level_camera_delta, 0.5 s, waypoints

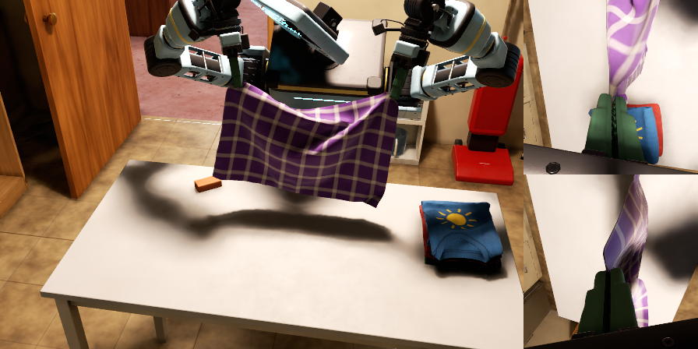R -68 615 1308, 15 93 -32, -10 34 93, 2. L 312 616 1240, -25 94 -25, 45 34 83, 2. Base. Camera 1813, -1 56 83, 100 1 0

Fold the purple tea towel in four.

R500500500500500500501 L500500500500500500503 B500500500
